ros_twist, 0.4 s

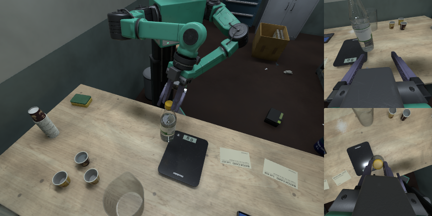R 552 -272 259, 11 -32 -94, -94 -34 0, 31. L 439 -221 108, 59 -69 -43, -76 -65 0, 80. Camera 909 -462 681, -61 27 -74, 40 92 1

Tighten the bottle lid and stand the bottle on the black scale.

right_twist: {linear: {x: 0.085, y: 0.018, z: -0.001}, angular: {x: -0.01, y: 0.00, z: 0.68}}
right_gripper: {position: 0.025}
left_twist: {linear: {x: 0.000, y: 0.000, z: 0.000}, angular: {x: 0.00, y: 0.00, z: 0.00}}
left_gripper: {position: 0.080}
